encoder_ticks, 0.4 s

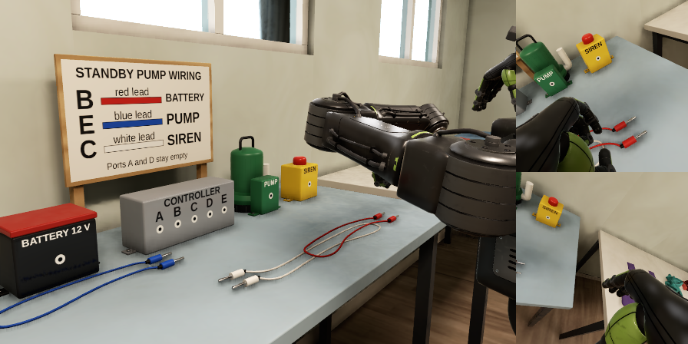R joints 111 65 -66 95 -96 101 -151, 463 -365 304, 0 0 -100, 100 0 0, 96, tips 15 -12 123, 21 106 124, 4 106 125, -13 107 122, -28 104 102. L joints 99 3 -93 88 60 -85 112, 528 -98 94, 9 -24 -97, -94 -35 0, 12, tips 17 -28 106, 18 -66 107, 6 -43 74, -10 -40 66, -22 -39 60. Torso joints 299. Base. Camera -300 665 352, 89 -41 -19, -42 -91 0
3316,2782,1303,3129,957,3195,325,96,15,-12,123,21,106,124,4,106,125,-13,107,122,-28,104,102,3179,2086,987,3044,2727,1080,3320,12,17,-28,106,18,-66,107,6,-43,74,-10,-40,66,-22,-39,60,299,0,0,2048

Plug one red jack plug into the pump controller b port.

3316,2782,1303,3130,958,3196,325,96,15,-12,123,21,106,124,4,106,125,-13,107,122,-28,104,102,3116,2066,954,3043,2651,1094,3414,12,17,-27,106,18,-66,107,6,-43,74,-10,-40,67,-21,-39,60,299,0,0,2048
